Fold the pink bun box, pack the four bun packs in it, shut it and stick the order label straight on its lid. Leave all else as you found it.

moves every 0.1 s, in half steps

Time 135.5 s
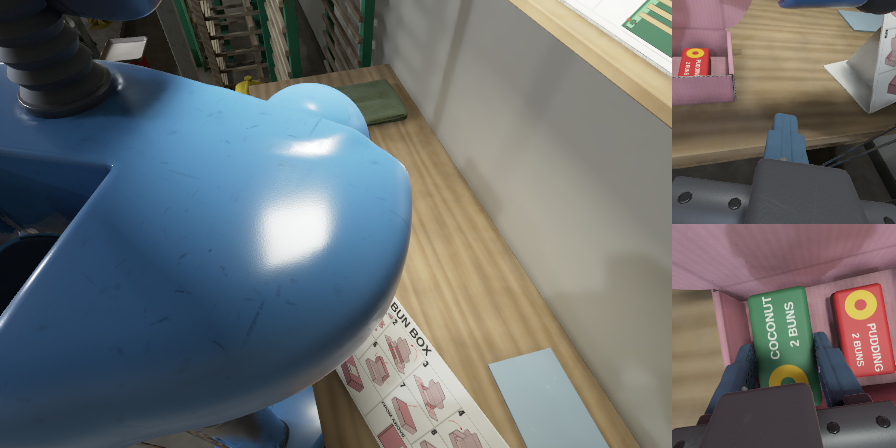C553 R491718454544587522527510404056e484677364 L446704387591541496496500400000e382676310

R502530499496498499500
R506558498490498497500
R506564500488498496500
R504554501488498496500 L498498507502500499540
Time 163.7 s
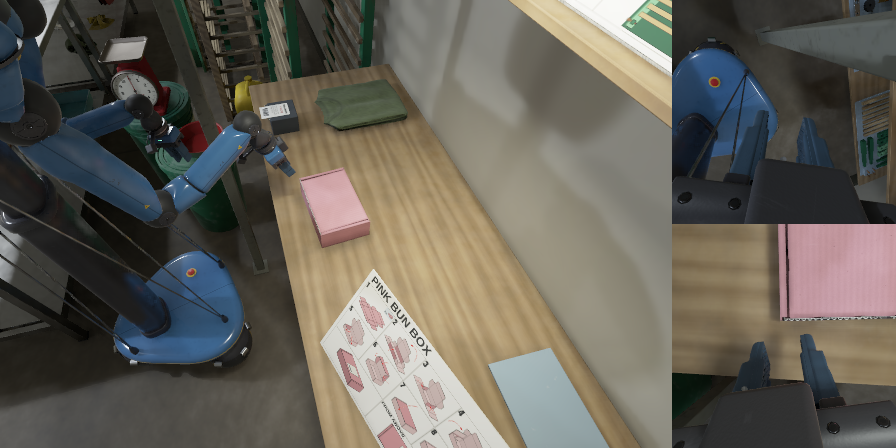C553 R463710459537591518544500410032e384681397 L364722489522597506596480481030e274675465

R569500455503518499500 L486476610507492515500
R568500452502518501500 L492478612504492512500
R566498451502516501500 L507482611498494506500
R564500453501514498500 L527488609491496495500
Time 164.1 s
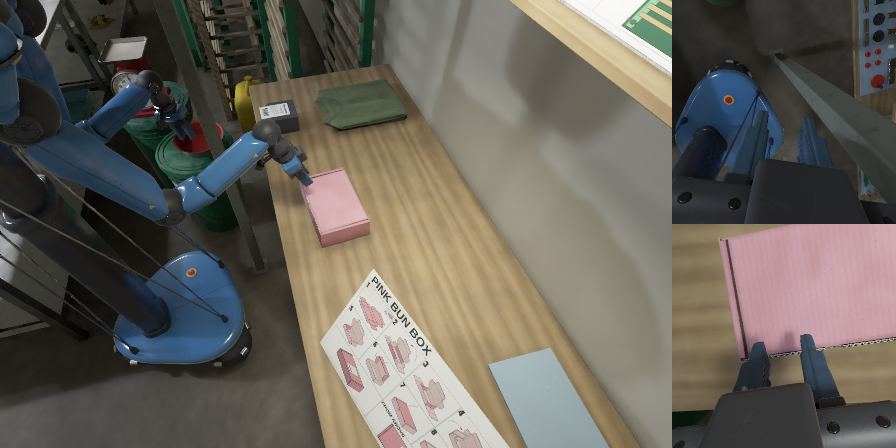C553 R476710449538591515533502406032e391680397 L364718510515598508598486485030e294681459

R562500452501512498500 L549496607488498479500
R560500449500510500500 L568504601489498464500
R559500447500508500500 L581508588490496456500
R556498444500506500500 L587508578490492450500
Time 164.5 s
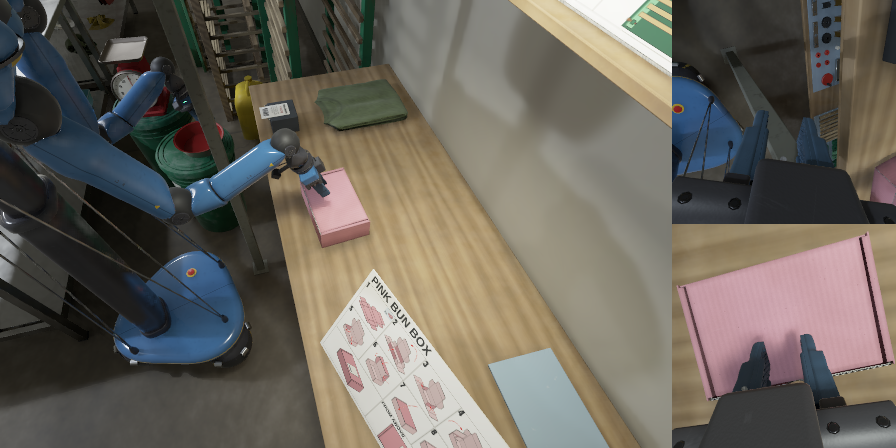C553 R492711436540591512525502403032e398678396 L381719534543590498590457491030e311685469

R555498441 L595504568491486448500
R554500443 L603502562492480451500
R552500442500498500500 L610498554491480452500
R551500440497494501500 L611496546490480456500
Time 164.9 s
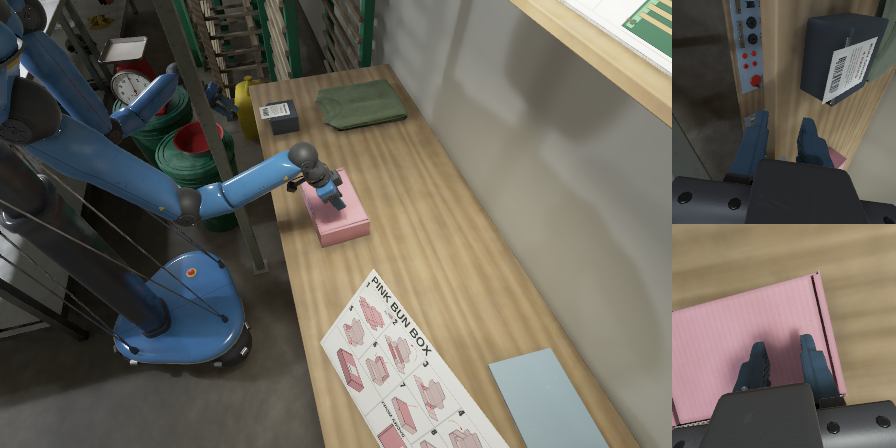C553 R502711425539591512525502403032e405675393 L400719546569572500572431504030e317685479

R550498437496490501500 L595494538492482463500
R544498441498488499500 L570492529494486470500
R525498464 L537494515498492482500
R507498487498498499500 L511496504
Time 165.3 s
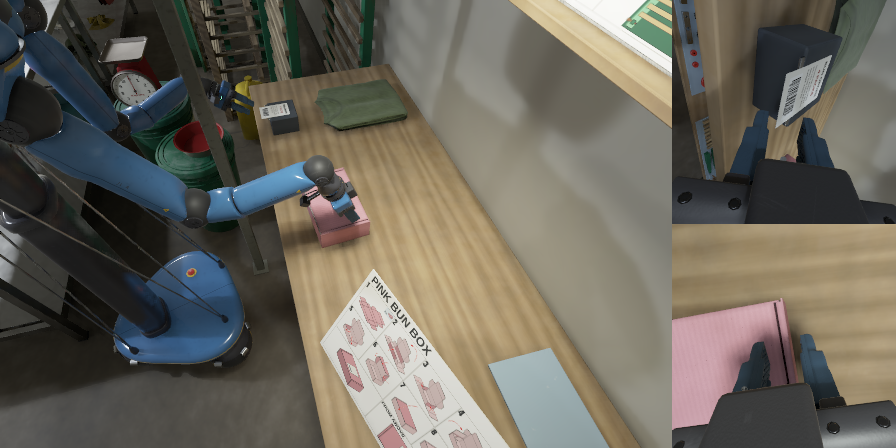C553 R512711413538591514532501405032e412672389 L416718553583556504555418514030e321684485

hold
hold
hold
hold
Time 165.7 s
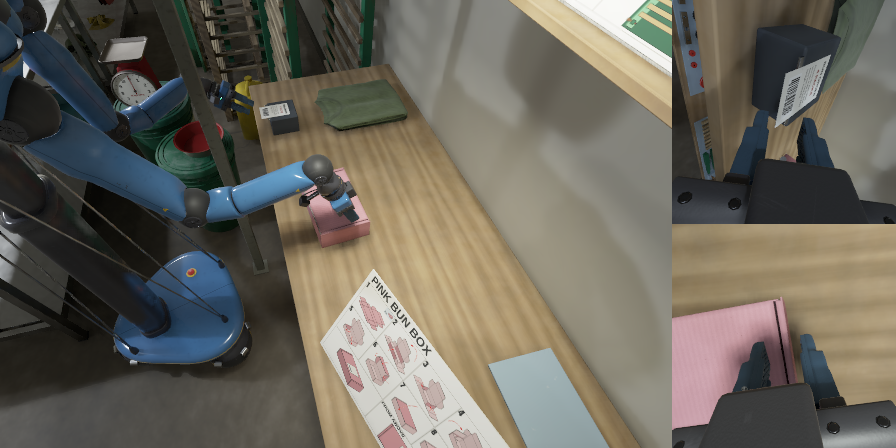C553 R511710414538591513532500405032e412672390 L416718553583556504554417514030e321684485

hold
L501500498
R497500501
hold
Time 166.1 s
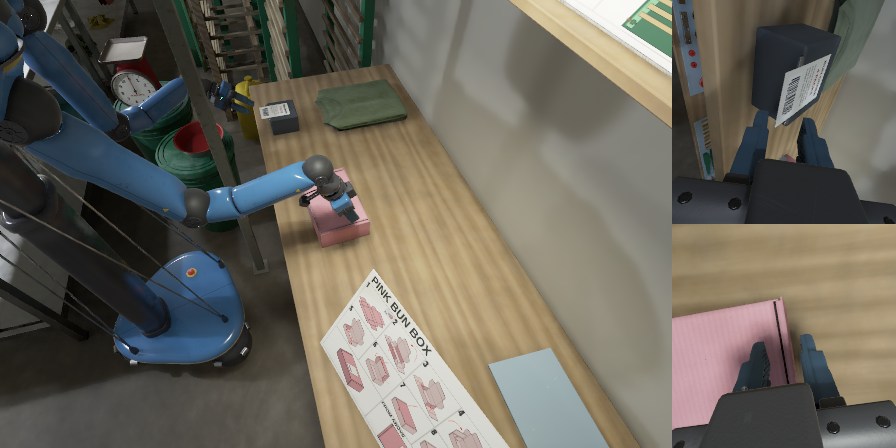C553 R511711414538591513532500405032e412672390 L416718553583556504554417514030e321684485

hold
hold
L527516507
L550530514500500500488
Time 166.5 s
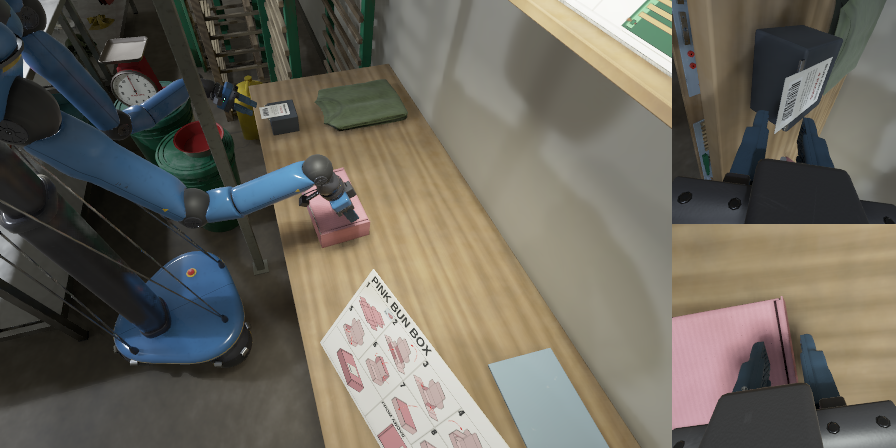C553 R511710414538591513532500405032e412672390 L420721554583555504554417514030e323684486

L549528511
L536522506
L519512500
hold
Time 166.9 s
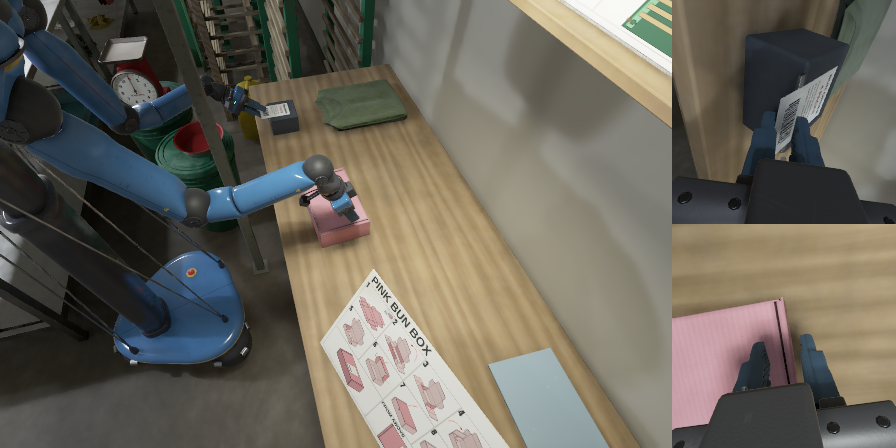C553 R511711414538591513532500405032e412672390 L427725555583556504555417514018e328682491

hold
L498498499500500500482
hold
hold
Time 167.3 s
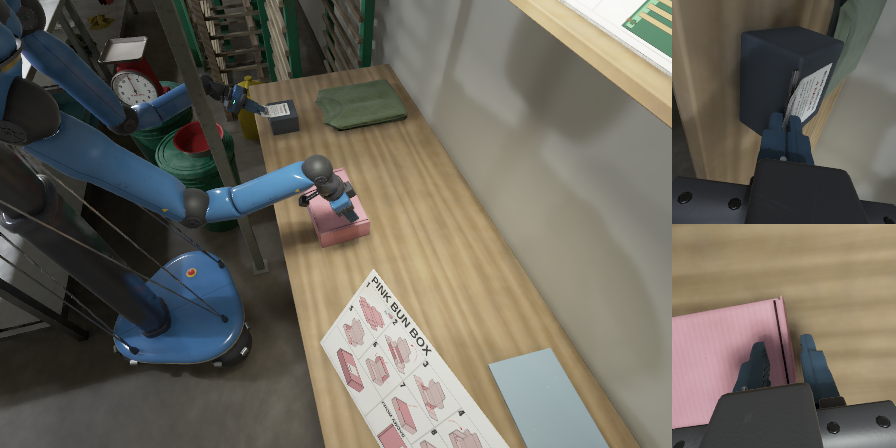C553 R511710413538591513532500405032e412672390 L427723555584554505553417514004e327682491

hold
L500512500
L502502501497500503500
L504488501
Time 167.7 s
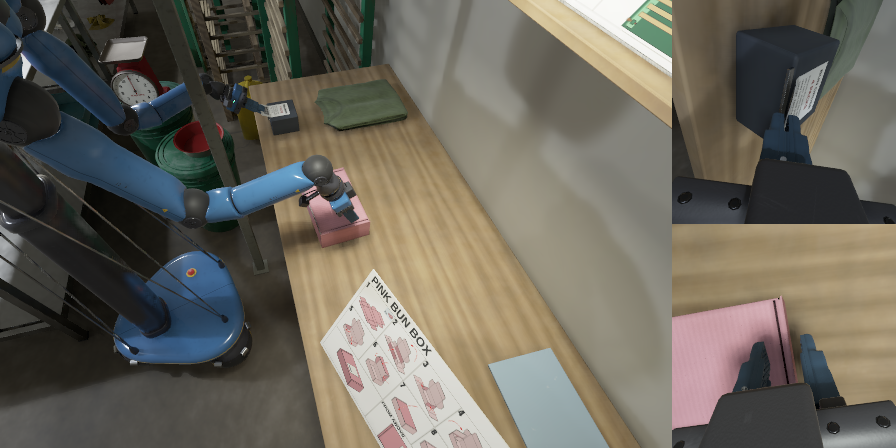C553 R511710413538591513532500405032e412672390 L427722555584554505553416513002e327682490

L506476502
L506462502
L511440504
L514432503
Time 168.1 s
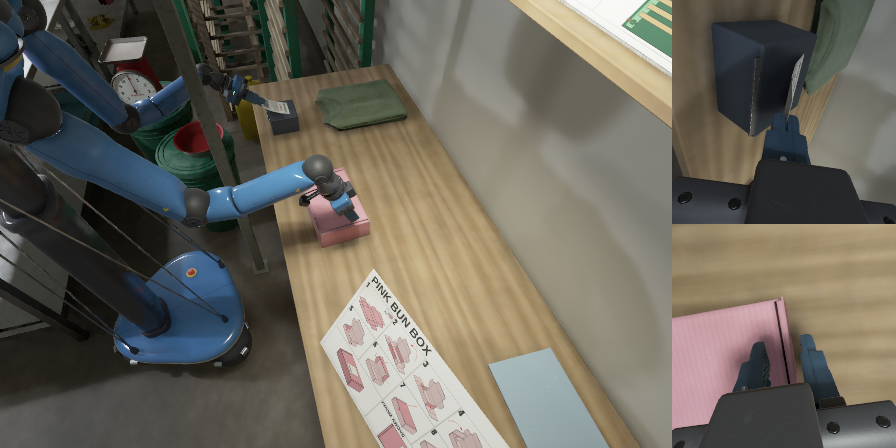C553 R511710414538591513532500405032e412672390 L429712555583555504554417514000e328682491

L516428503
L516434503
L509462503
L502486501
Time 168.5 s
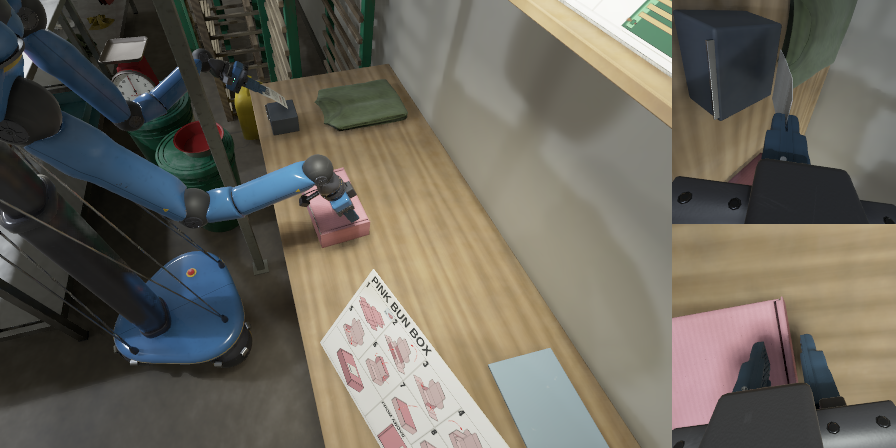C553 R511711414538591513532500405032e412672390 L432701556583555504554417515000e331681494

L498498499
hold
L491500497500502500500
L448498486499508508500
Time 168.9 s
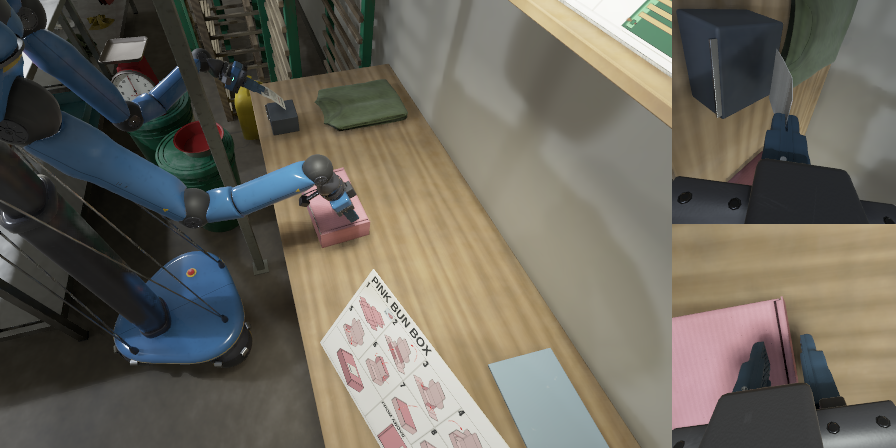C553 R511711414538591513532500405032e412672390 L429701555583556503555418514000e331681493

L401496473498514516500
L379504463501516526500
L374514460507516534500
L376522460511514540500
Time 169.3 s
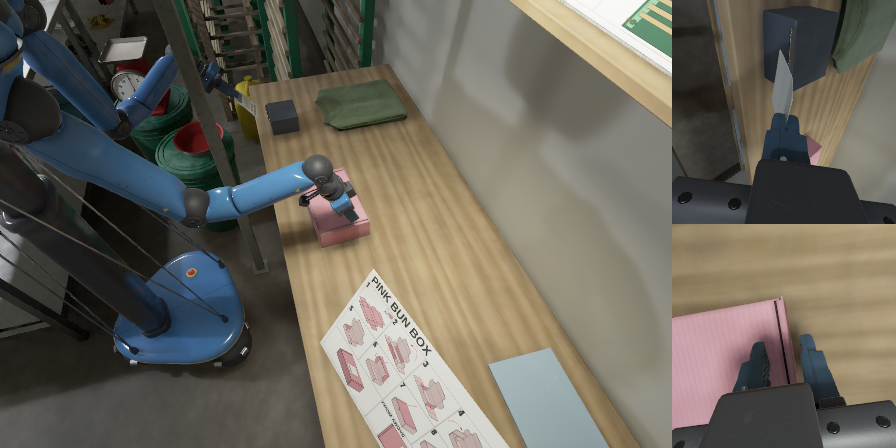C553 R511710414538591513532500405032e412672390 L403703547569573497573431504000e322684487

L381526458512510545500
L386526451509504546500
L389524441509500548500
L396518427507498547500
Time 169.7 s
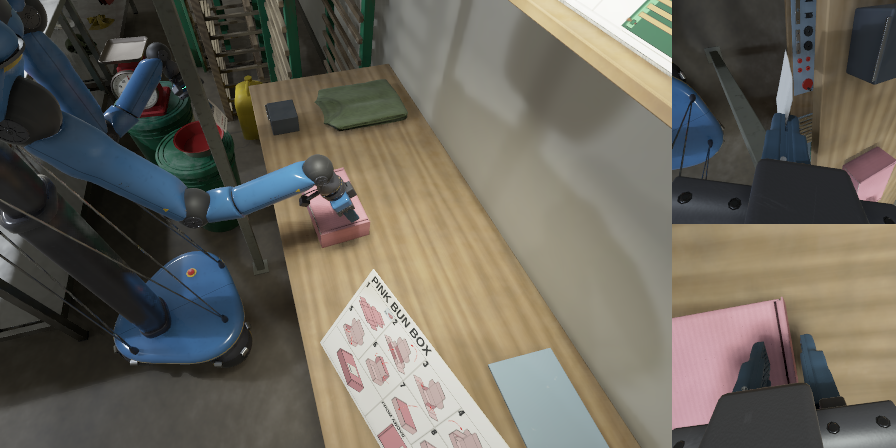C553 R511711414538591513532500405032e412672390 L378708536540592502592460498000e315685475

L408512412504496542500
L433508396501496534500
L457506383498496525500
L478506377495496513500
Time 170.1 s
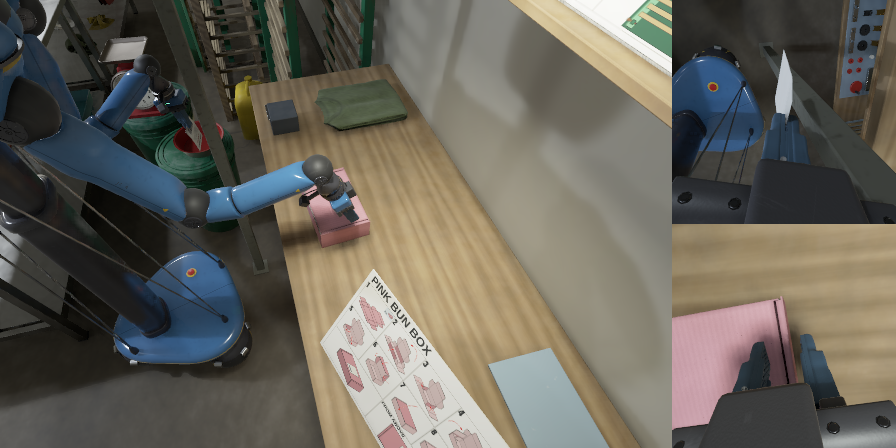C553 R511711414538591513532500405032e412672390 L365709512519598503598481501000e302683462

L495506377492498504500
L509506380491500497500
L522506385488500492500
L542504394488498487500
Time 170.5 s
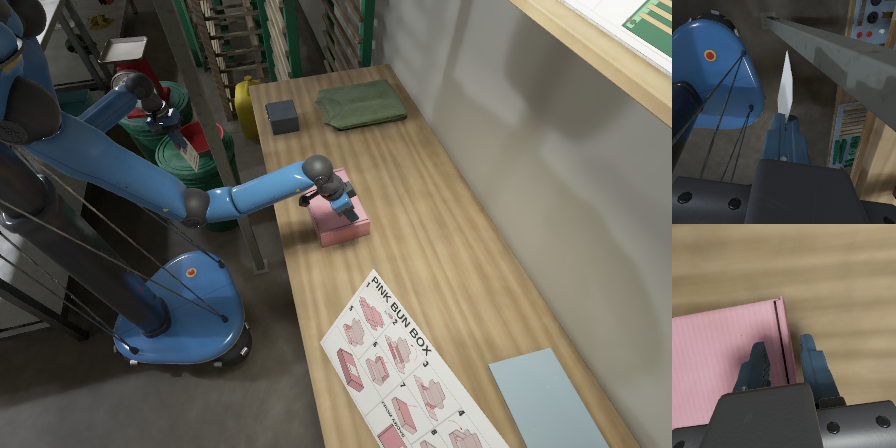C553 R511710414538591513532500405032e412672390 L367711489521598498598479503000e284679463

L565500402488498481500
L590496415489496477500
R503500499 L610490431492496474500
R506500489 L622486444495496473500
